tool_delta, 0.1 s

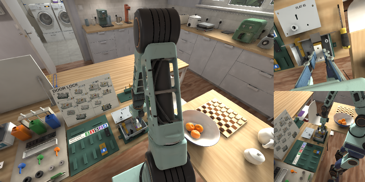R 5 685 406, -1 100 0, 87 1 48, 29. Base. Camera 771, 0 69 73, 100 0 0

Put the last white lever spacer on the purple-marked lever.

R500500503500500500471
